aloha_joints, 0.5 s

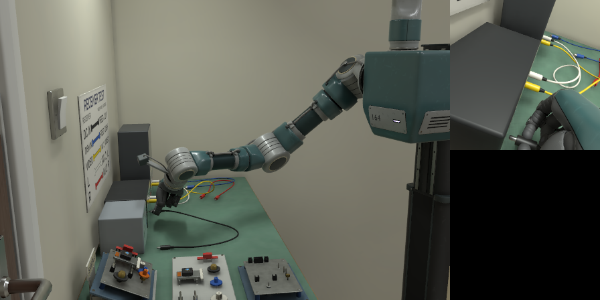R joints 40 24 -34 69 -5 -101 127, 635 -329 35, 34 -12 -93, -29 -96 2, 0, tips 18 35 106, 19 55 108, 6 45 63, -10 43 55, -22 42 50. Torso joints 727. Base. Camera 874 922 495, -34 -92 -21, -94 35 -1
[0.702, 0.418, -0.586, 1.206, -0.082, -1.767, 2.209, 0.00, 0.018, 0.035, 0.106, 0.019, 0.055, 0.108, 0.006, 0.045, 0.063, -0.010, 0.043, 0.055, -0.022, 0.042, 0.050, 0.727, 0.000, 0.000, 0.000]

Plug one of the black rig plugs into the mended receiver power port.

[0.712, 0.411, -0.586, 1.185, -0.088, -1.752, 2.212, 0.00, 0.020, 0.047, 0.100, 0.022, 0.044, 0.101, 0.006, 0.045, 0.062, -0.011, 0.044, 0.055, -0.022, 0.042, 0.051, 0.727, 0.000, 0.000, 0.000]
